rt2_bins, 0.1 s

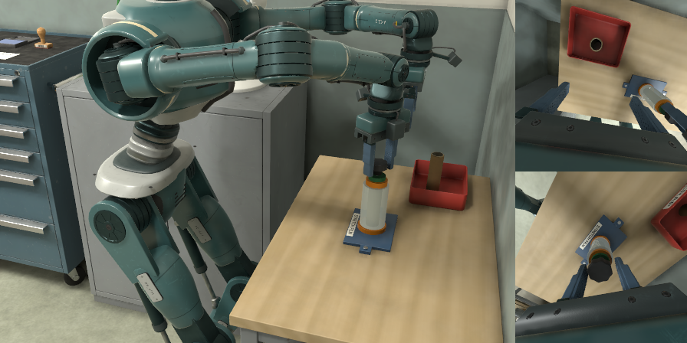R 489 -3 959, 0 1 -100, 60 80 1, 49. L 529 196 1009, 0 0 -100, 0 -100 0, 110. Base. Camera 587 -1078 1469, -29 85 -44, 95 32 0

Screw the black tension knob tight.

0 128 128 128 128 129 173 141 128 128 128 128 128 128 0 128 128 128
